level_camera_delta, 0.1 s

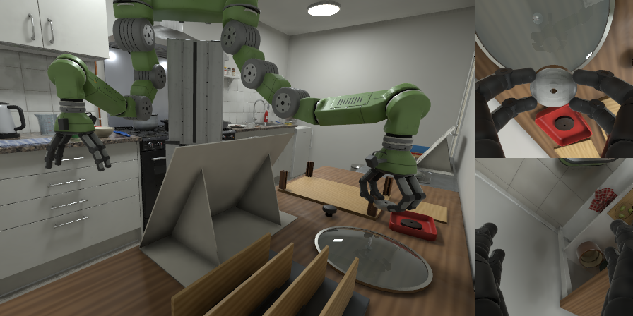R -452 192 673, 0 100 0, 100 0 -1, 126, tips 18 -74 147, 18 74 147, -18 74 147, -18 -74 147. L 383 236 560, 1 100 0, -38 0 93, 37, tips 18 27 130, 18 -26 131, -18 -27 131, -18 26 131. Base. Camera 1192, 1 22 97, 100 -4 0

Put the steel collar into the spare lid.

R500500500500500500500 L462524467500513500485t500486492i500522489m500522489r500478489 B500500500
